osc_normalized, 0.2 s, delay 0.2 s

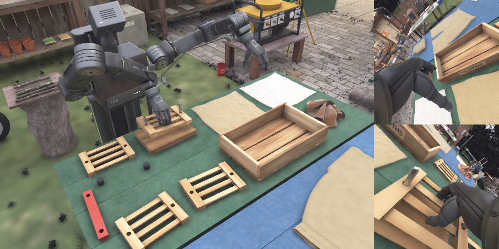R 341 64 90, 0 0 -100, 100 -6 0, 50, tips 13 9 104, 17 71 105, 3 72 105, -11 72 102, -23 68 92. L 477 455 251, 0 -1 -100, -98 -21 0, 81, tips 13 10 103, 18 -89 104, 3 -90 105, -11 -90 102, -24 -88 86. Base. Camera 1284 -450 858, -66 44 -60, 59 80 -6

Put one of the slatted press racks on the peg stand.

[-0.002, 0.005, -0.030, -0.003, 0.003, 0.003, 0.13, 0.000, 0.000, 0.000, 0.000, 0.000, 0.000, 0.000, 0.000, 0.000, 0.000, 0.000, 0.000, 0.000, 0.000, 0.000, 0.000, 0.000, 0.000, 0.000, 0.000, 0.000, -1.00, 0.000, 0.000, 0.000, 0.000, 0.000, 0.000, 0.000, 0.000, 0.000, 0.000, 0.000, 0.000, 0.000, 0.000, 0.000, 0.000, 0.000, 0.000]
